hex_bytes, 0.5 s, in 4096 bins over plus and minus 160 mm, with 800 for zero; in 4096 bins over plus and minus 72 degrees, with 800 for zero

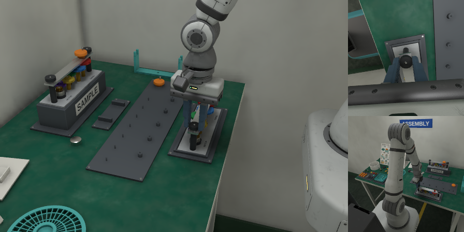R 63 486 727, 0 100 0, -93 0 38, 25. Base. Camera 568, 2 54 84, 100 -3 0

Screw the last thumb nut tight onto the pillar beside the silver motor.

8038028017FE7F7E80D54800800800
